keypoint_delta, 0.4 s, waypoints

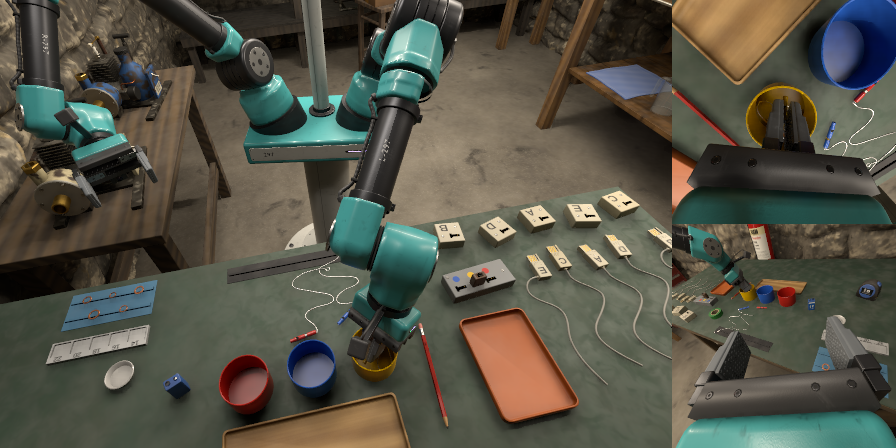R -421 410 501, 60 21 -77, -79 -2 -62, 94. L 24 579 252, -25 93 -28, -75 -1 66, 7. Camera 633, -5 73 68, 100 6 0

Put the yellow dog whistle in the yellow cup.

L500512500489500510511500490
